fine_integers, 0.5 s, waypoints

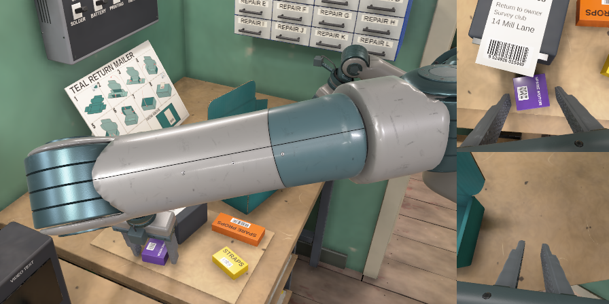R 625 -237 104, 42 7 -91, 16 -99 0, 30. L 535 395 25, 16 -22 -96, -81 -58 0, 81. Base. Camera -111 738 794, 63 -54 -56, -65 -76 2
62531,-23680,10353,-30240,-2365,-6692,2961,53478,39468,2494,26609,-13691,3731,8100,0,0,0

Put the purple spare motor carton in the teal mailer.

62531,-23688,10339,-30236,-2363,-6692,2961,53512,39503,2459,26598,-13684,3709,4300,0,1,3
